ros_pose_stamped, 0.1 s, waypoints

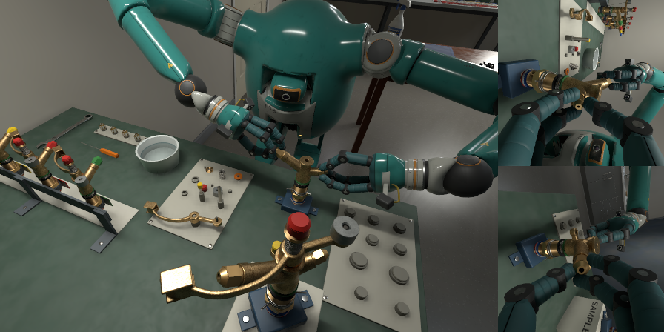R 448 63 166, 4 91 -42, 17 41 90, 3, tips 0 -14 145, 12 15 146, -12 -3 142. L 447 185 150, -3 -94 -34, 3 -34 94, 2, tips 0 11 146, 12 -9 146, -12 -6 146. Base. Camera 881 174 537, -67 -27 -69, -39 92 2
right_pose: {position: {x: 0.4478, y: 0.0630, z: 0.1656}, orientation: {x: -0.083, y: -0.839, z: -0.537, w: 0.029}}
right_gripper: {position: 0.0033}
right_thumb: {thumb_x: 0.0000, thumb_y: -0.0143, thumb_z: 0.1452}
right_index: {index_x: 0.0115, index_y: 0.0147, index_z: 0.1456}
right_middle: {middle_x: -0.0115, middle_y: -0.0027, middle_z: 0.1419}
left_pose: {position: {x: 0.4470, y: 0.1850, z: 0.1497}, orientation: {x: 0.820, y: 0.006, z: -0.021, w: 0.572}}
left_gripper: {position: 0.0016}
left_thumb: {thumb_x: 0.0000, thumb_y: 0.0109, thumb_z: 0.1455}
left_index: {index_x: 0.0115, index_y: -0.0093, index_z: 0.1460}
left_middle: {middle_x: -0.0115, middle_y: -0.0064, middle_z: 0.1465}
base: {forward: 0.0000, left: 0.0000, turn_left: 0.000}

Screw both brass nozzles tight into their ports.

right_pose: {position: {x: 0.4412, y: 0.0664, z: 0.1704}, orientation: {x: -0.192, y: -0.818, z: -0.532, w: 0.106}}
right_gripper: {position: 0.0000}
right_thumb: {thumb_x: 0.0000, thumb_y: 0.0000, thumb_z: 0.1385}
right_index: {index_x: 0.0115, index_y: 0.0062, index_z: 0.1426}
right_middle: {middle_x: -0.0115, middle_y: -0.0017, middle_z: 0.1419}
left_pose: {position: {x: 0.4468, y: 0.1860, z: 0.1495}, orientation: {x: 0.813, y: -0.108, z: 0.058, w: 0.570}}
left_gripper: {position: 0.0000}
left_thumb: {thumb_x: 0.0000, thumb_y: -0.0046, thumb_z: 0.1388}
left_index: {index_x: 0.0115, index_y: 0.0002, index_z: 0.1417}
left_middle: {middle_x: -0.0115, middle_y: 0.0032, middle_z: 0.1426}
base: {forward: 0.0006, left: -0.0005, turn_left: 0.000}
